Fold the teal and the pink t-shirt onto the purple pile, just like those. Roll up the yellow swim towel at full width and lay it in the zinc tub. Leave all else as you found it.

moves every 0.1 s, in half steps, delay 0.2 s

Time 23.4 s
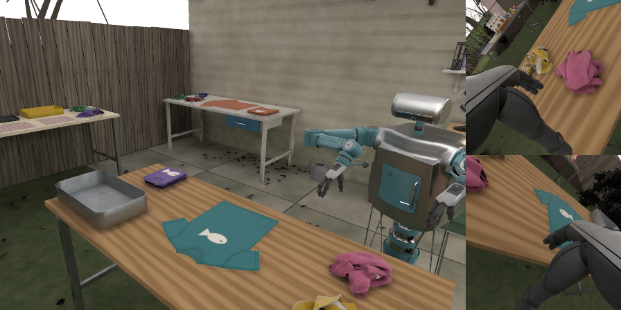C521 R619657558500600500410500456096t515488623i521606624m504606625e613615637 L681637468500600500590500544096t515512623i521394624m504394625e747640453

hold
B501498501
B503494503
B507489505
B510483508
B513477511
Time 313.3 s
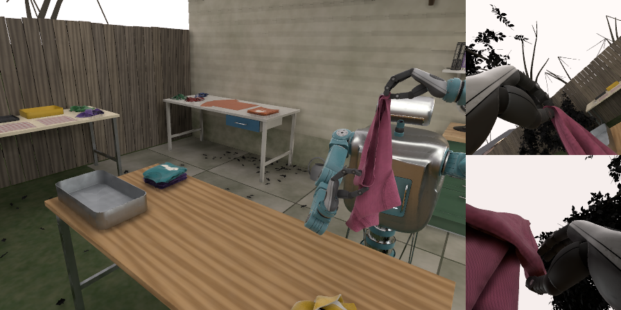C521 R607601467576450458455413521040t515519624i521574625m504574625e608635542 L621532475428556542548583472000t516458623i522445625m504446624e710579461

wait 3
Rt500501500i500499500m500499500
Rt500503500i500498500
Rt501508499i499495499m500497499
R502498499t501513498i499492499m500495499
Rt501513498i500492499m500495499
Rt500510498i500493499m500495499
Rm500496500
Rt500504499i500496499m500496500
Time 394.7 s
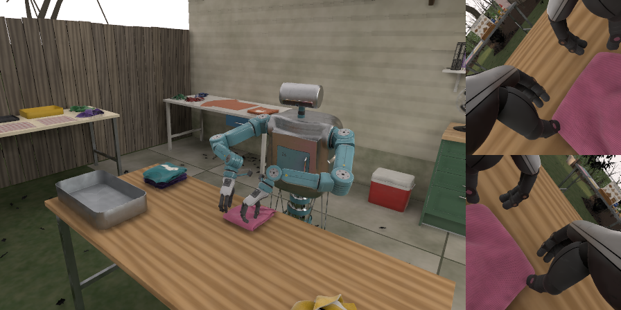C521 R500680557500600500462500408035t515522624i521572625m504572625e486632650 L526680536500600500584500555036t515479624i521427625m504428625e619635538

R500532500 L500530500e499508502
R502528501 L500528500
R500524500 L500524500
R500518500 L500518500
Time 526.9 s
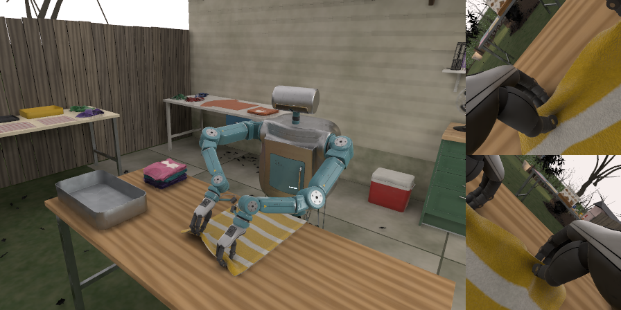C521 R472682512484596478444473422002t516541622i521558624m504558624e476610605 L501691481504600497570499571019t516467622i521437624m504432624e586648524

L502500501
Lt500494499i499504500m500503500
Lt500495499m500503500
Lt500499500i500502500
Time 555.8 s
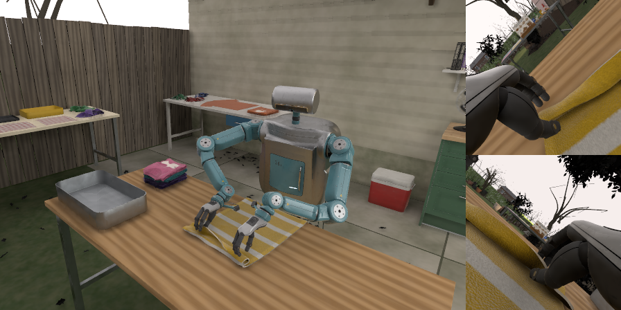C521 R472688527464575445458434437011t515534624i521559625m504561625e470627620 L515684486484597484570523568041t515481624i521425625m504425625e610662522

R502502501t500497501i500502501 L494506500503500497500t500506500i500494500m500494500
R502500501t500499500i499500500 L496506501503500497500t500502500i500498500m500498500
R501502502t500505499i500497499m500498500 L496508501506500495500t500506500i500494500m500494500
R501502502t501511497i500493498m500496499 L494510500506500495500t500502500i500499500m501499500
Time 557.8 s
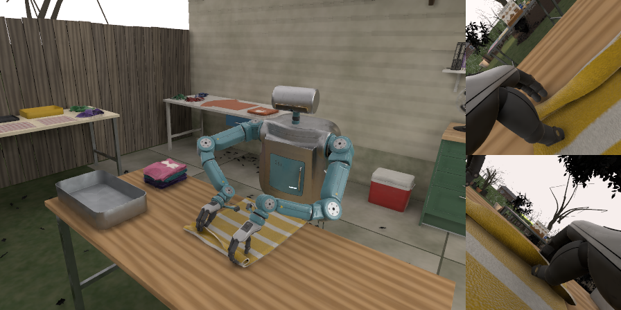C521 R473689528464575445458434437000t515538624i520554624m504551626e470627620 L513689487492599492571512569059t515489624i521417625m504415625e605660522

L507500506494500507500t500496500i500505500m500505500
L507500506492500506500t500496500i500505500m500505500
L507500504494500507500t500496500i500505500m500505500
L507500506494500507500i500505500m500505500
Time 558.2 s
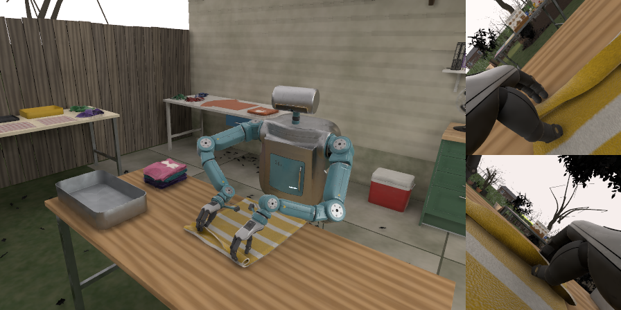C521 R473689528464575445458434437000t515538624i520554624m504551626e470627620 L515689488486598486570519568049t515484624i521422625m504420625e609662523

L507500506494500507500t500497500i500505500m500505500
L507502506491500508500t500497500i500505500m500505500
L507502504491500510500t500497500i500504500m500505500
L507502506491500510500t500497500i500505500m500505500
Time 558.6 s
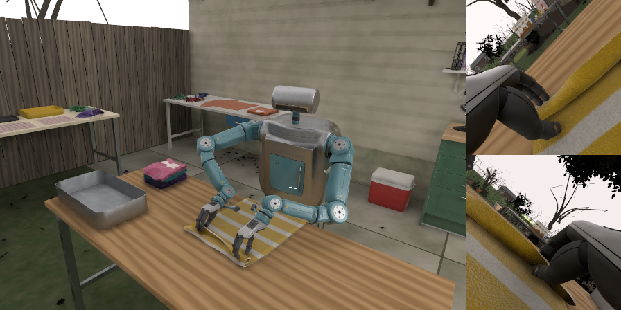C521 R473689528464575445458434437000t515538624i520554624m504551626e470627620 L516689489482597482569525568039t515481624i521427626m504426625e612665524

L507502506488500511500t500497500i500504500m500505500
L507502506488500513500t500497500i500505500m500505500
L507502506488500513500t500497500m500504500
L505502504489500509500t500497500i500503500m500503500
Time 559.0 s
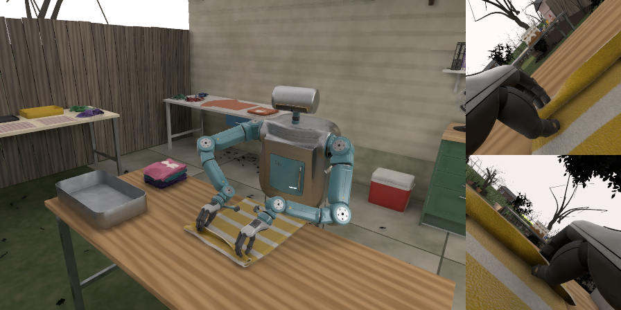C521 R473689528464575445458434437000t515538624i520554624m504551626e470627620 L517688490474593475567536565029t515476624i521432626m504432625e617668526

L503502503492500506500t500497500
L501502502496500505500t500501500
Lt500496499i500505499m500503499
Lt501490498i500508498m500504499
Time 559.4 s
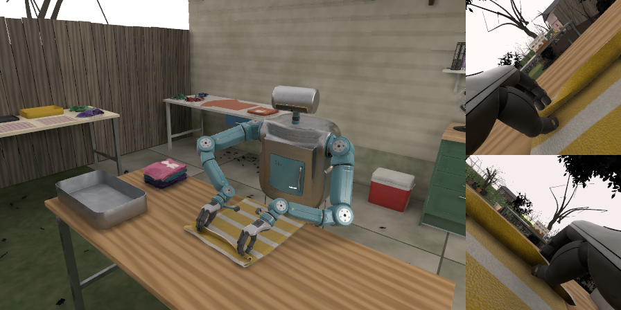C521 R473689528464575445458434437000t515538624i520554624m504551626e470627620 L518688491469590470564543563023t515473624i521435626m504435625e620670529

Lt501487497i500510497m500505498
Lm500504499
Lt500497500i500503500
Lt499502501i500500501m500501501
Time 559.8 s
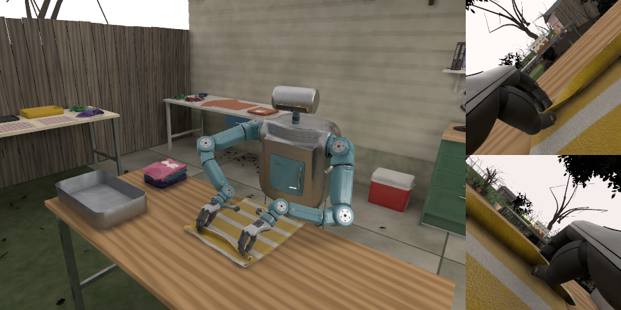C521 R473689527464575445458434437000t515538624i520554624m504551626e470627620 L518689491469590470564544563005t516462622i521444623m504440624e620670529

Lt499503501i500499501
L500498500t499503501
hold
Lt500502501
Lt500502501
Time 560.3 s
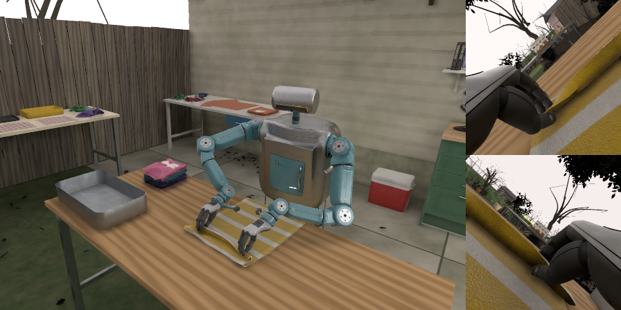C521 R473689527464575445458434437000t515538624i520554624m504551626e470627620 L517688491468590470564544563009t515465623i521443624m504441625e620670529

hold
Li500499501
Lt500501500
hold
Li500501500
hold
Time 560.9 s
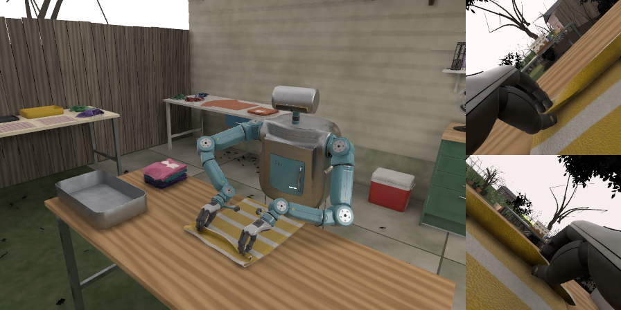C521 R473689527464575445458434437000t515538624i520554624m504551626e470627620 L518688491468590470564544563012t515468624i521442625m504441625e620670529

L500500500495500503500t500501500i500498500m500499501
L500498500491500508500i500496500m500497500
L500498500490500512500t500505500i500491500m500492500
L500498500488500511500t500502500i500495500m500496500
L498498499t500506500i500492500m500493500
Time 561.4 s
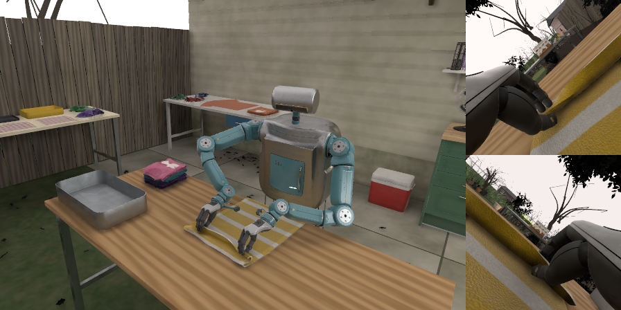C521 R473689527464575445458434437000t515538624i520554624m504551626e470627620 L517688490464587465562550561017t515470624i521438625m504437625e622672530

Lt500503500i500497500m500498500
L495498494503500497500t500506500i500494500m500495500
L495500494509500492500t500503500i500498500m500498500
L493500494512500487500t500505500i500496500m500496500
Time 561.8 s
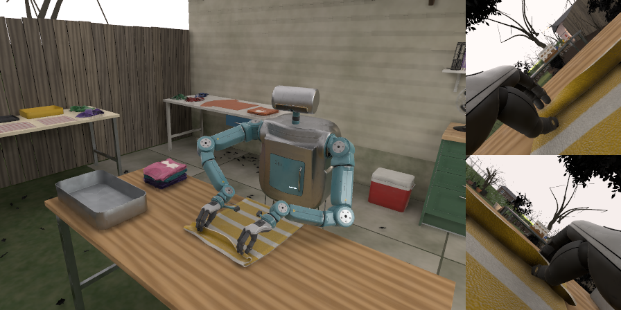C521 R473689528464575445458434437000t515538624i520554624m504551626e470627620 L517687490463585463561552559028t515474624i521432625m504432625e622672531

L493500496515500486500
L495500496514500488500t500504500i500497500m500497500
L497500495509500490500t500502501
L499500498506500495500
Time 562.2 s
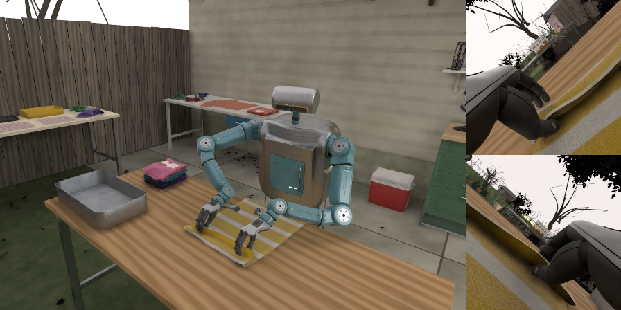C521 R473689527464575445458434437000t515538624i520554624m504551626e470627620 L516688489471591472565541564036t515478624i521428625m504428625e617669528

hold
hold
Lt501501500
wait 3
Lt500501500
Lt500499500i500501500m500501500
L502500501498500501500
L504502501494500505500m499500500
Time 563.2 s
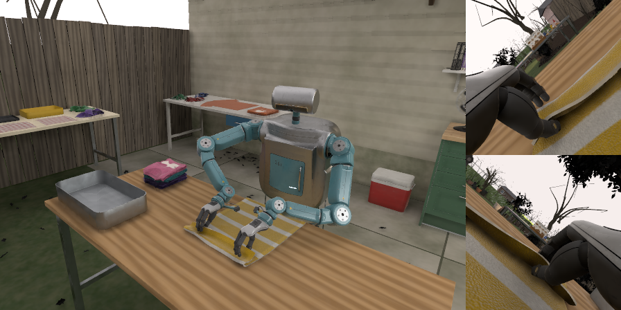C521 R473689527464575445458434437000t515538624i520554624m504551626e470627620 L516688489473593474566538565037t515479624i521427625m504427625e616668527

L505502504491500508500t500495499i500503500m500501500e517506505
L505502506491500510500t500498500i500501500
L505502506488500511500t500497500i500504500m500504500
L505504506488500511500t500497500i500505500m500504500
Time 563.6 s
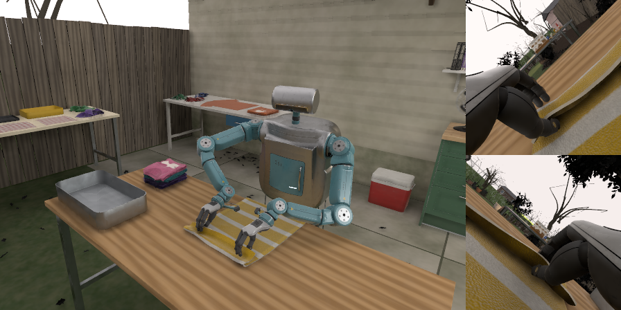C521 R473689528464575445458434437000t515538624i520554624m504551626e470627620 L517688490468590469564544563032t515476624i521429625m504428625e619669528

L507502504491500510500t500497500m500504500
L505502504491500508500t500497500i500505500m500504500
L505502506491500508500t500497500i500505500m500504500
L505502506493500508500t499497500i500505500m500504500
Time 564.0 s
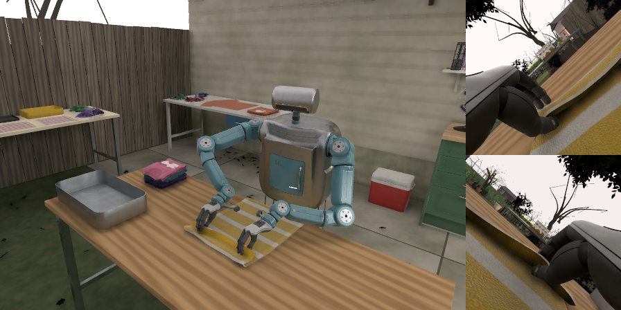C521 R473689527464575445458434437000t515538624i520554624m504551626e470627620 L518688490462585463561553559023t516472624i521434625m504433625e623672531

L505504506494500507500t500497500i500505500m500504500
L503504503494500505500t500497500i500505500m500504500
L503506503494500505500t500497500i500505500m500504500
L503504503496500505500t500497500i500505500m500504500
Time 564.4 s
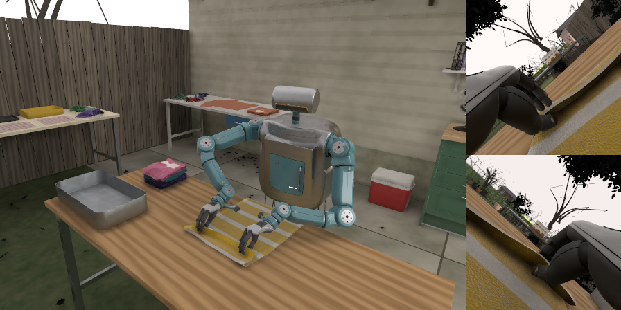C521 R473689527464575445458434437000t515538624i520554624m504551626e470627620 L518688491458581459558559556014t516468624i521441626m504438625e625674534

L503504503t500497500i500506500m500504500
L501502502499500502500t499497501i500506500m500505501
Li500506499m500505500
Lt500496500i500507498m500505500
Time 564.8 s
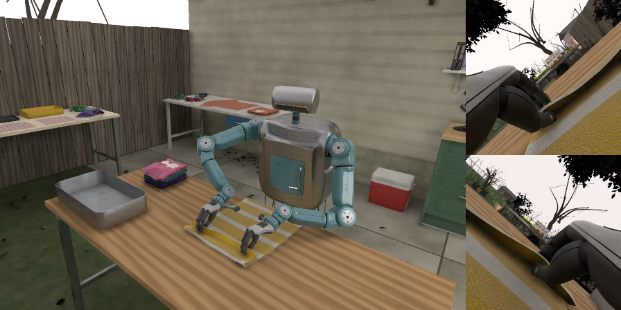C521 R473689527464575445458434437000t515538624i520554624m504551626e470627620 L519689492456579457556561555005t515464624i521446626m504443625e626675536

Lt500494499m500506499
L501502498t500493499i500503499
Lt500498499m500506499
Lt500495498i499505498m500502499
